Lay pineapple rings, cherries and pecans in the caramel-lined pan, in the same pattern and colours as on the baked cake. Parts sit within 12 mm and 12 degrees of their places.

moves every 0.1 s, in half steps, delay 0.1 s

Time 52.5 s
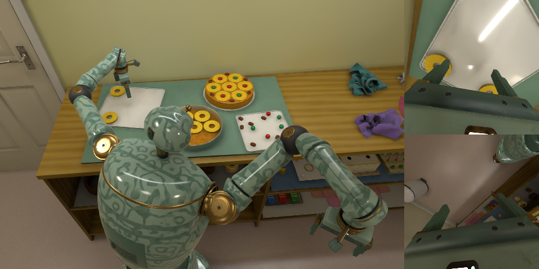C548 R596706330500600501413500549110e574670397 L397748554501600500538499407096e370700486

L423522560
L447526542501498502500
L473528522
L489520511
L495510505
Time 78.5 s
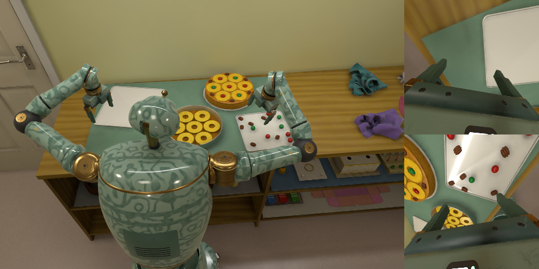C548 R566730489480597516552524418110e597712420 L385729490500600500547500588110e335693440

R531524484485536488500e502492492
R529522485486534490500e502494494
R527518485488532491500e502496494
R523518484490528491500e502496494
R521516485492524492500e502496494
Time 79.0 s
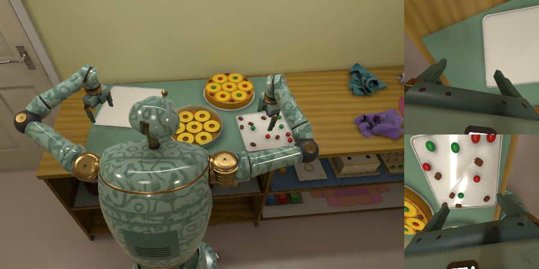C548 R574737484493600507523508403110e597710418 L385729490500600500547500588110e335693440

R518512488491522494500e504492495
R515510490493518494500
R513508491495516495500
R510506492497512497500
R508504494499508498500
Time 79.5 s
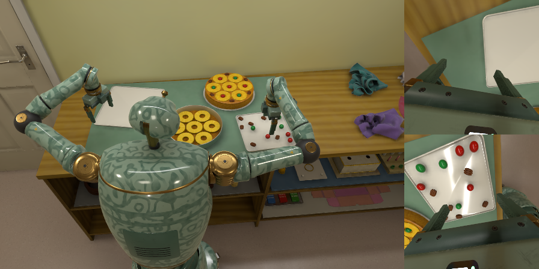C548 R578740482499600501505501400110e598709417 L385729490500600500547500588110e335693440

hold
hold
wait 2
R505510504498498499460
R510526509498498499460
R509544506500496500460
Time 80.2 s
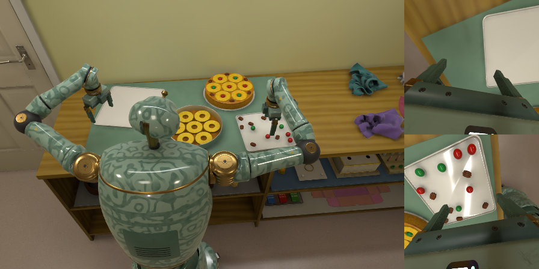C548 R580741482500600500503500400095e598709416 L385729489500600500547500588110e335693440

R504556501500496500466
R502548499500496500500
R500532500
R500518500
R501510498
